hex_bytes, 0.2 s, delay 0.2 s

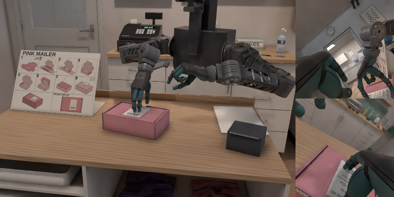R -21 450 1163, 0 100 -1, -40 -1 -91, 86, tips 15 -1 124, 23 95 125, 7 104 126, -10 40 66. L 99 343 1109, -74 68 3, 68 74 0, 8, tips 15 -31 124, 16 -64 126, 7 -43 74, -10 -41 66. Base. Camera 547, 0 34 94, 100 0 0

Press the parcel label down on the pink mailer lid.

805735871800800800238800800800800800800800800800800800800800800800800800800EAA800800800800800800800800800800800800800800800
